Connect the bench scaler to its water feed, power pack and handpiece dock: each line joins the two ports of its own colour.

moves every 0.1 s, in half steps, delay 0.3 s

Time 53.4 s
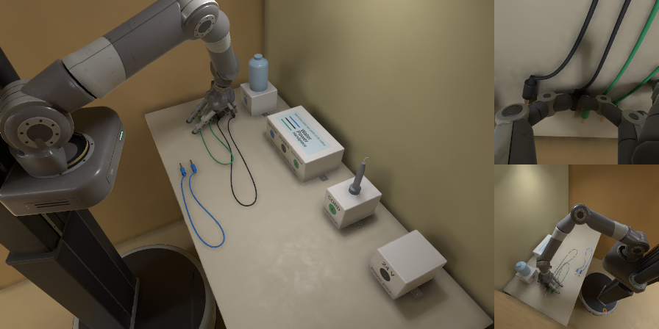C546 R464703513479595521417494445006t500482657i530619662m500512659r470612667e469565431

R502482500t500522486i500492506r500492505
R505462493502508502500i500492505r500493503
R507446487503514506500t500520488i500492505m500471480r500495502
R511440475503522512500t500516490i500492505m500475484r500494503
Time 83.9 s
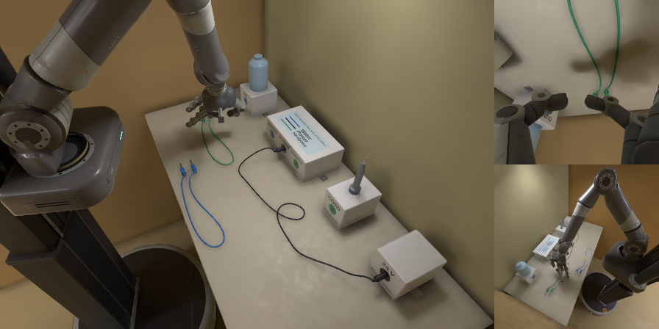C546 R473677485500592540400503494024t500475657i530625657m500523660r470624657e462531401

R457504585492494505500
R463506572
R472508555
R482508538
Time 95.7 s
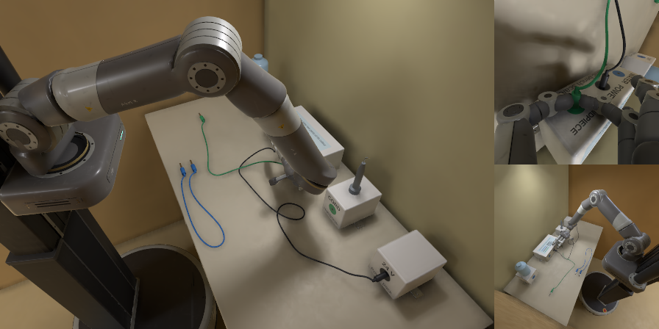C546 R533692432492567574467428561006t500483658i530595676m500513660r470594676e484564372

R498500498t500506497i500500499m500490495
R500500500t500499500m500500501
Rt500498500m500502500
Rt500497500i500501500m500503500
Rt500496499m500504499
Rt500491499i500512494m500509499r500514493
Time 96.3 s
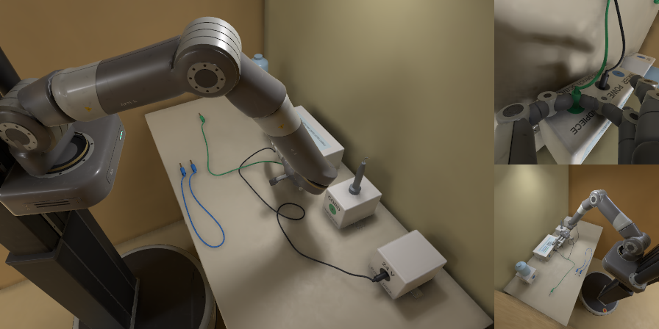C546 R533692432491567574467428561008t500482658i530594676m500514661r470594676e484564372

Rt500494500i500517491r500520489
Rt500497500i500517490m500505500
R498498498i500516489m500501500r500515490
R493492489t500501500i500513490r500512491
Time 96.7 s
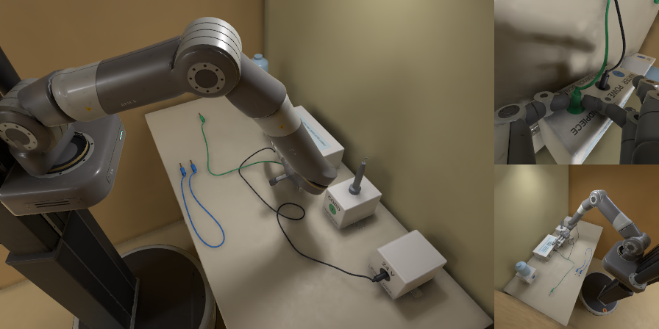C546 R533692432492567574467428561021t500476658i530600673m500520660r470601673e484564372

R484482480i500510492m500499500r500509493
R463470476500496496500i500506495r500505495
R444462480497490494500
R430462499493482489500i500502499e470436503
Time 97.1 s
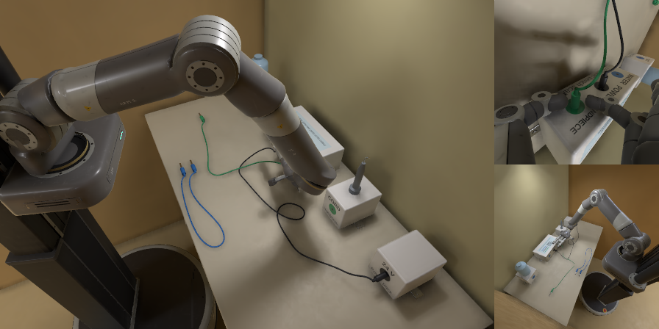C546 R532691430492567574467428561025t500475658i530620661m500523660r470621660e484563372

R422468522490474485500r500502499
R420474545490470483500r500501500
R424480556490468483500
R428484562490468483500r500499501
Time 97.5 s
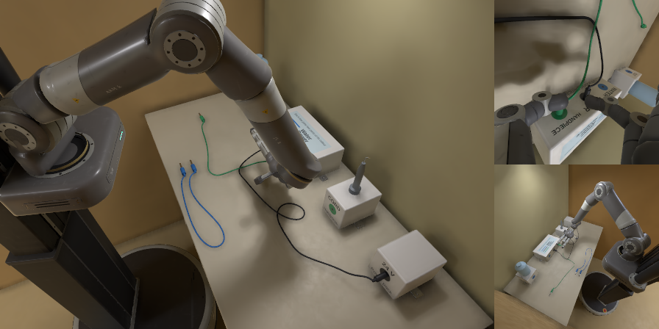C546 R518683428490570571456433560023t500475658i530625657m500522660r470624657e479551370

R433488566492468481500
R435490569492470481500
R435490571490470483500
R437492573490470483500
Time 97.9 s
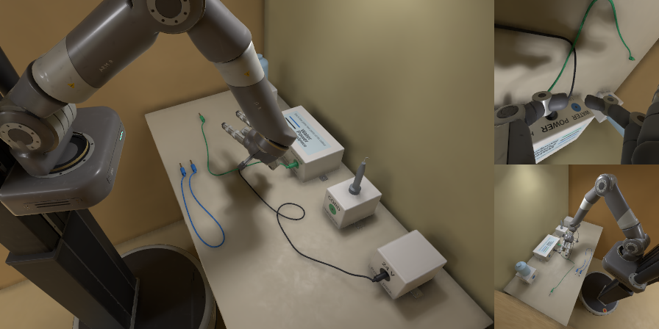C546 R502679441484577562434445551023t500475658i530625657m500522660r470625657e472539380

R439494573490470481500
R442496575490470481500e468480560
R442496575490470483500
R444496574490470483500
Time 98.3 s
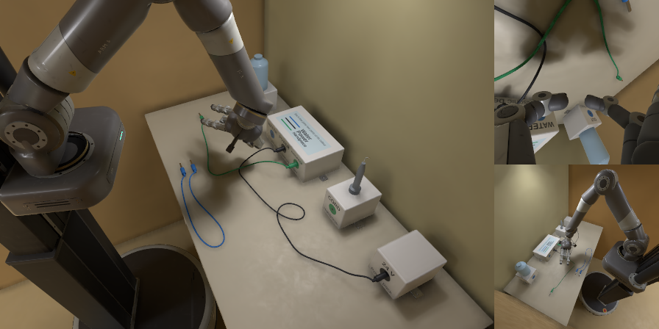C546 R486678458482584551415461535023t500475658i530625657m500522660r470625657e463531396

R442498577490470481500
R444498576490470481500
R444498576490470481500
R444500576492470481500
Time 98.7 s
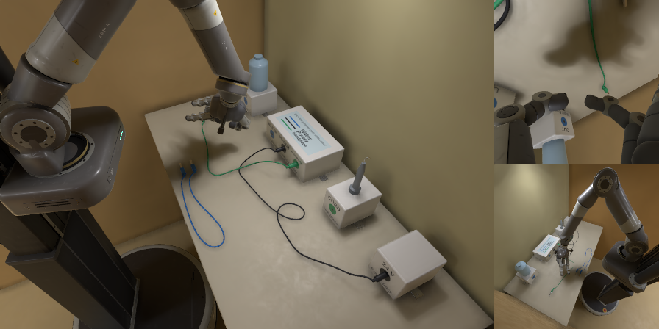C546 R475677473483589542405474518023t500475658i530625657m500522660r470625657e457528407

R444500578492472481500
R446502576492476485500
R448504576495482488500
R453506567497492494500
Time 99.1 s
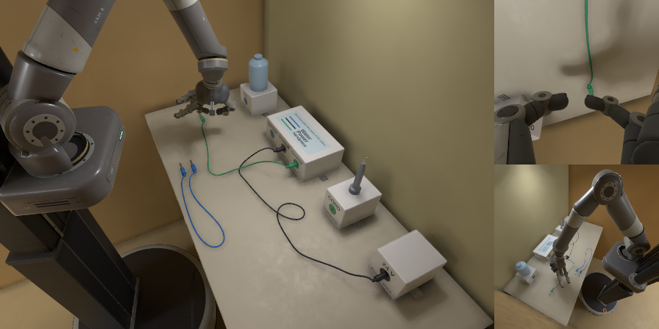C546 R463677489488594533401489496023t500475658i530625657m500522660r470625657e445527424

R460508557e470516537
R472510541e484514524
R483510526e492512517
R491506511e499506508
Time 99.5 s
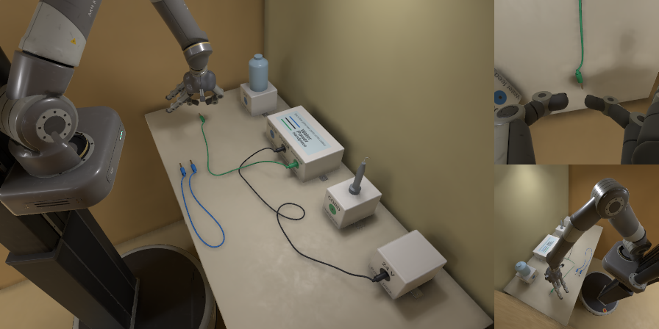C546 R452679505491596528401495486023t500475658i530625657m500522660r470625657e431529439

hold
hold
hold
R502536500500484500500
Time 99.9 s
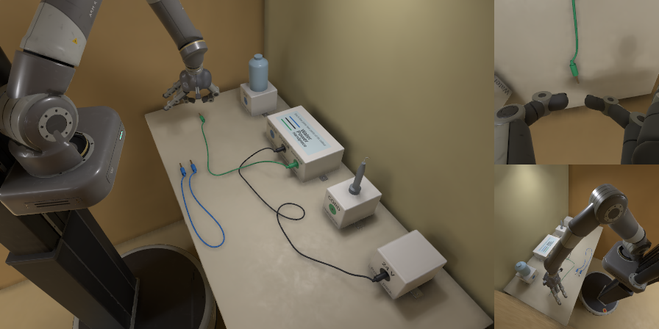C546 R448680510491596528401495486023t500475658i530625657m500522660r470625657e428531443

R504572498500468500500
R504586498500462500500
R502578500500464500500
R500558498500478500500
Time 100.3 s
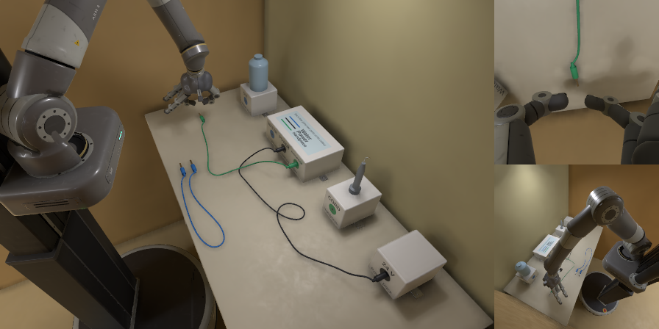C546 R448688510488596527403495474023t500475658i530625657m500522660r470625657e434538446

R500538498
R502522498502500500500e507518505
R500514498
hold
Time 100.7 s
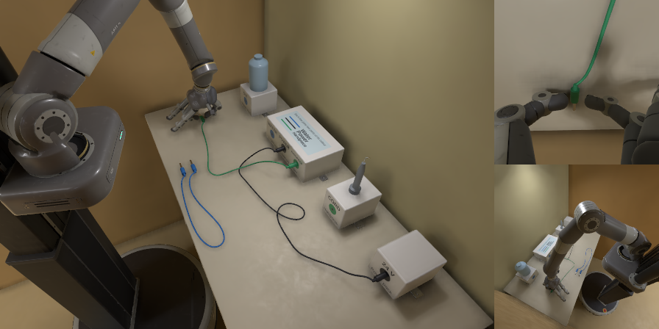C546 R449701510483596524409495458023t500475658i530625657m500522660r470625657e440548449

hold
R498504500t500503501m500496500
R498506498t500504501m500495500
R498506498m500495500
Rt500503501m500495500
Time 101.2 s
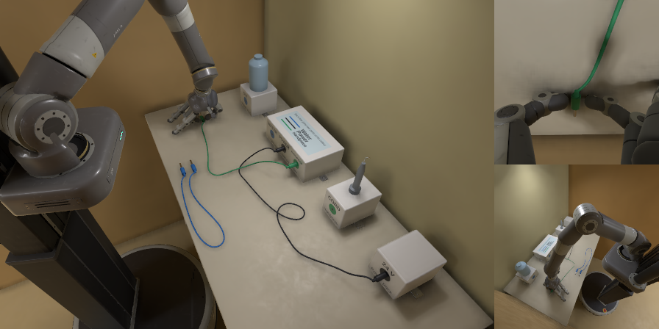C546 R449703510484596525409495458023t500476657i530625657m500522660r470625657e441550450

Rt500503501m500495500
R496504498m500495500
Rt500500501m500499500
R498504498t500505497i500498501m500488493r500498502
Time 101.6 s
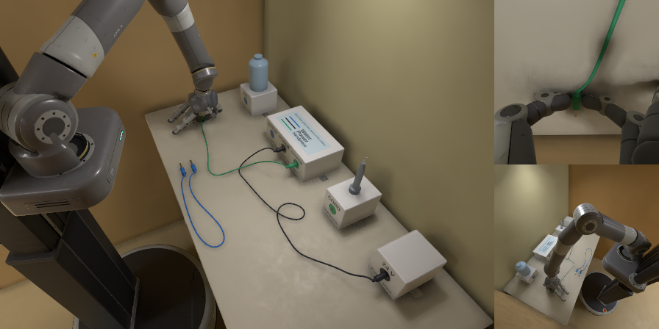C546 R449703510484596525409496458014t500480657i530625657m500517660r470625657e441550450

Rt500513492i500495504m500477484r500495505
Rt500519488i500493506m500469477r500491507
Ri500492506m500471479r500491507
R500502498t500520488m500469478r500492506
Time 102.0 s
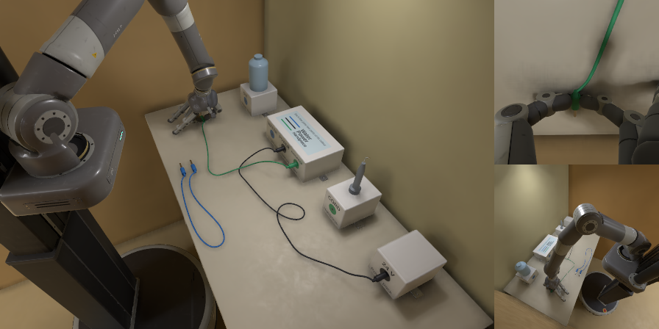C546 R449703510484596525409496458008t500481657i530623658m500513659r470624658e441550450

R500500498i500492506r500492505
R502484498i500492506r500492505
R505466493r500492505
R514444478t500519488i500492505m500470478r500492505
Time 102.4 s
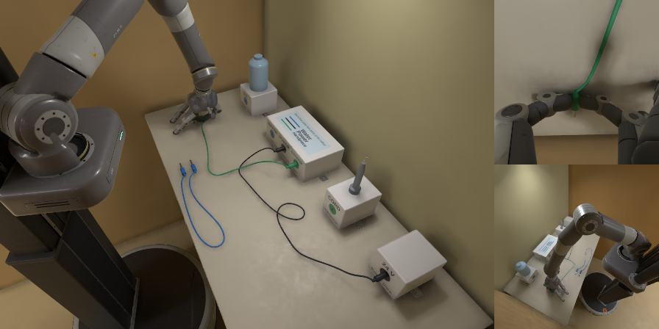C546 R449703510483596524409495458007t500482657i530620660m500512659r470613666e441550450

R524428461500502500500t500516491i500492505m500475483r500492505
R534430442500512500500t500512493i500492505m500479487r500491504
R542442425500520502500i500492505m500480487r500493503
R547456413498526502500t500514492i500492505m500477485
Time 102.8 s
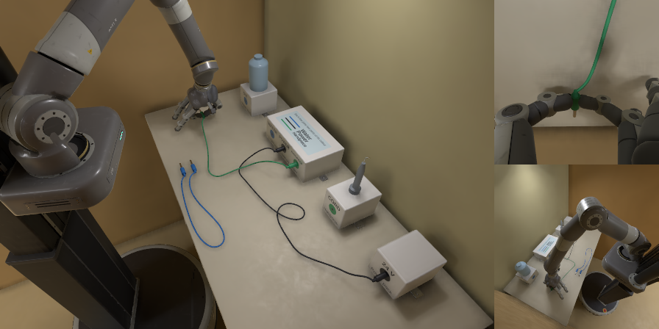C546 R451694506484596525409495458006t500482657i530611667m500512660r470603672e439544447

R549466408498528502500t500516490i500492504m500474482r500497501e517456436
R546474407498530502500t500518488i500491504m500471479e521464433
R548478404498530502500t500518489i500493503m500472480
R548484402498528502500t500515491i500495503m500476484r500498501
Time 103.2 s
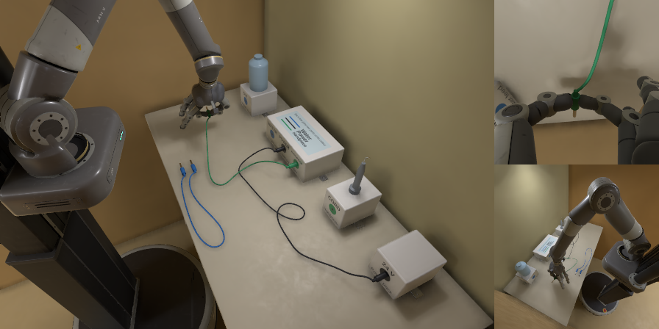C546 R462681487488595527403494477006t500482657i530600674m500512660r470595676e442529430

R548488402498528500500t500514492m500477485
R548490402498530500500t500510494i500496502m500482489r500497502
R546490403498530502500t500509495i500498500m500485491r500499501
R546494403498530502500i500500499r500501500
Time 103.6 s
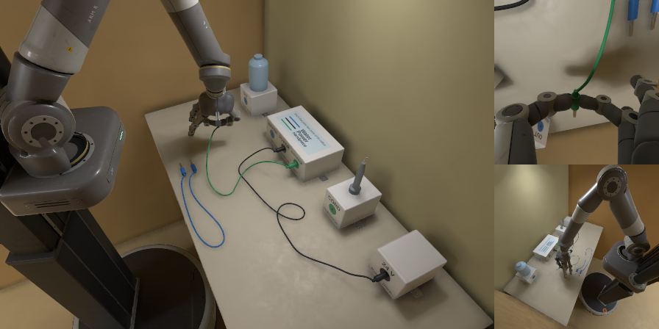C546 R471678468493596529400493496006t500482657i530594677m500512660r470593677e445524419

R548496402500530500500i500502499r500502499
R548496402500528500500e516494442
R548498400498528502500e515496448
R550500402498530500500i500501500r500501499
